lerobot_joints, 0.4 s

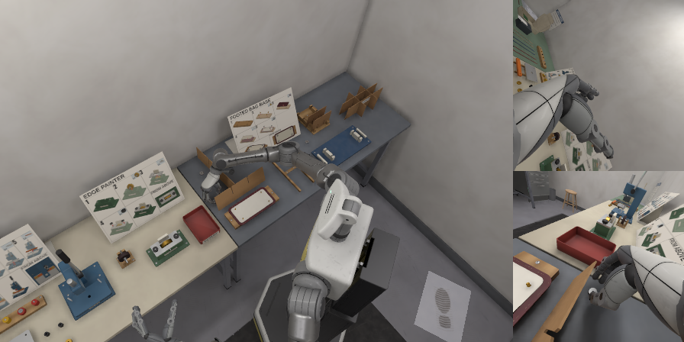R joints 46 41 -48 74 95 -63 -36, 658 -190 44, -25 12 -96, 41 91 0, 26, tips 15 30 134, 26 72 135, 7 72 135, -11 43 70. L joints -21 56 29 134 64 -18 103, 508 452 488, 57 -81 17, -82 -57 2, 104, tips 9 10 133, 25 -112 135, 7 -113 135, -11 -113 131. Torso joints 807. Base. Camera 146 596 1735, 19 -51 -84, -91 -41 4
{"right_j1.pos": 46.0, "right_j2.pos": 40.7, "right_j3.pos": -48.2, "right_j4.pos": 74.3, "right_j5.pos": 95.4, "right_j6.pos": -62.8, "right_j7.pos": -36.5, "right_grip.pos": 25, "right_thumb_x.pos": 15.3, "right_thumb_y.pos": 30.2, "right_thumb_z.pos": 133.7, "right_index_x.pos": 25.9, "right_index_y.pos": 71.7, "right_index_z.pos": 135.0, "right_middle_x.pos": 6.9, "right_middle_y.pos": 72.3, "right_middle_z.pos": 135.3, "right_ring_x.pos": -10.7, "right_ring_y.pos": 43.5, "right_ring_z.pos": 70.3, "left_j1.pos": -20.8, "left_j2.pos": 56.2, "left_j3.pos": 29.2, "left_j4.pos": 134.2, "left_j5.pos": 64.3, "left_j6.pos": -17.5, "left_j7.pos": 102.7, "left_grip.pos": 100, "left_thumb_x.pos": 8.8, "left_thumb_y.pos": 9.9, "left_thumb_z.pos": 133.1, "left_index_x.pos": 24.9, "left_index_y.pos": -112.5, "left_index_z.pos": 134.8, "left_middle_x.pos": 6.5, "left_middle_y.pos": -112.5, "left_middle_z.pos": 135.3, "left_ring_x.pos": -11.4, "left_ring_y.pos": -113.1, "left_ring_z.pos": 131.3, "t1.pos": 806.7, "forward.pos": 0.0, "left.pos": 0.0, "turn_left.pos": 0.0}

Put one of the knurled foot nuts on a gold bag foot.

{"right_j1.pos": 45.8, "right_j2.pos": 39.9, "right_j3.pos": -48.4, "right_j4.pos": 72.9, "right_j5.pos": 95.2, "right_j6.pos": -62.6, "right_j7.pos": -37.4, "right_grip.pos": 28, "right_thumb_x.pos": 14.7, "right_thumb_y.pos": 27.1, "right_thumb_z.pos": 134.7, "right_index_x.pos": 25.9, "right_index_y.pos": 73.3, "right_index_z.pos": 135.6, "right_middle_x.pos": 6.9, "right_middle_y.pos": 73.7, "right_middle_z.pos": 135.9, "right_ring_x.pos": -10.7, "right_ring_y.pos": 43.2, "right_ring_z.pos": 71.8, "left_j1.pos": -20.7, "left_j2.pos": 56.2, "left_j3.pos": 29.2, "left_j4.pos": 134.2, "left_j5.pos": 64.3, "left_j6.pos": -17.5, "left_j7.pos": 102.8, "left_grip.pos": 100, "left_thumb_x.pos": 8.8, "left_thumb_y.pos": 9.9, "left_thumb_z.pos": 133.1, "left_index_x.pos": 24.9, "left_index_y.pos": -112.5, "left_index_z.pos": 134.8, "left_middle_x.pos": 6.5, "left_middle_y.pos": -112.5, "left_middle_z.pos": 135.3, "left_ring_x.pos": -11.4, "left_ring_y.pos": -113.1, "left_ring_z.pos": 131.3, "t1.pos": 806.6, "forward.pos": 0.1, "left.pos": -0.1, "turn_left.pos": 0.0}
